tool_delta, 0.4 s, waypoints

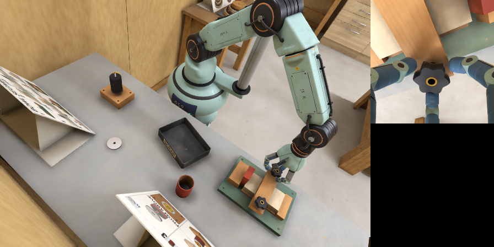R 452 675 353, 0 100 -2, -1 2 100, 44, tips 0 -30 147, 26 15 147, -26 15 147. Base. Camera 1609, 12 77 62, 99 -16 0

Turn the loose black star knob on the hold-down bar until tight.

R500500499500500526474t500510497i489494496m512493496 B500500500
